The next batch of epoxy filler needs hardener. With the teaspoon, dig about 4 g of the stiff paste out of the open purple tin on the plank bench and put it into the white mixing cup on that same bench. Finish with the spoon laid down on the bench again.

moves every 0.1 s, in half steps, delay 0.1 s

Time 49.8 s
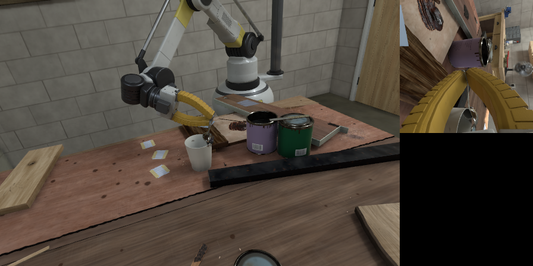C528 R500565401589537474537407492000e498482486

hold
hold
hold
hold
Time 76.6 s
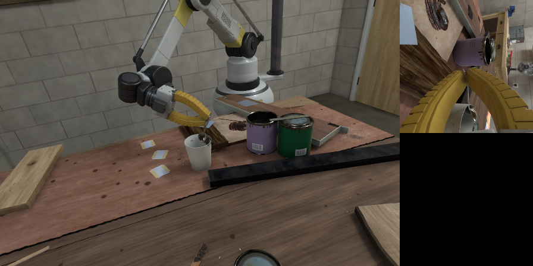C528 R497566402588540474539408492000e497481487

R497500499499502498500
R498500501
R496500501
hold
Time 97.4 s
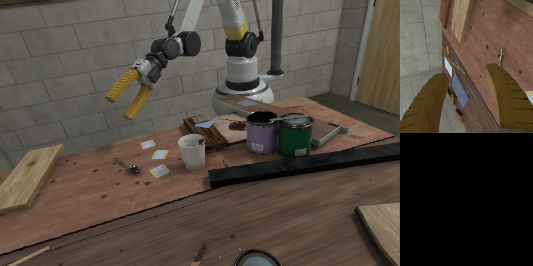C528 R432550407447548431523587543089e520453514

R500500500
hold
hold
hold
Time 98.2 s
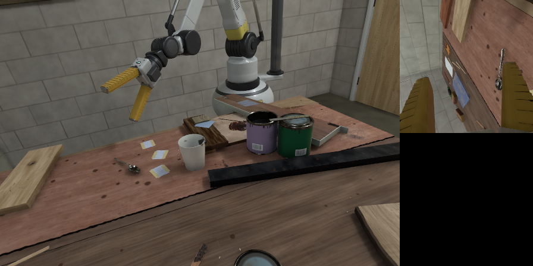C528 R432550407447548431523587543111e520453514

hold
hold
hold
hold
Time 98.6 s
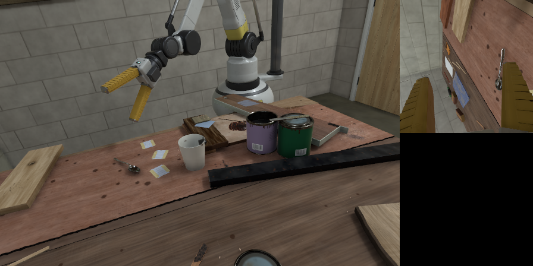C528 R432550407447548431523587543111e520453514

hold
hold
hold
hold
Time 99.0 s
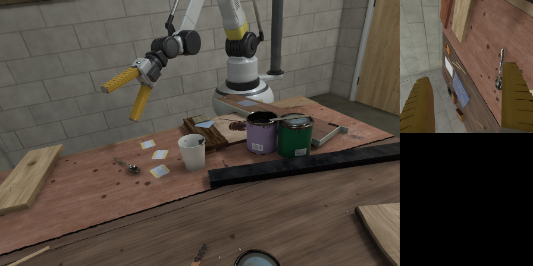C528 R432550407447548431523587543111e520453514

hold
hold
hold
hold
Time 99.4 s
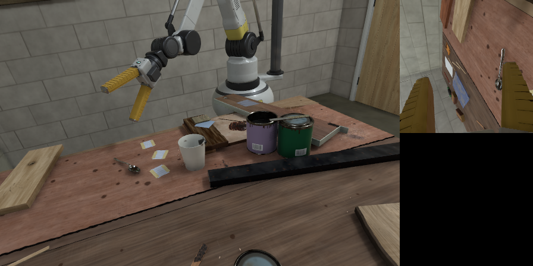C528 R432550407447548431523587543111e520453514

done
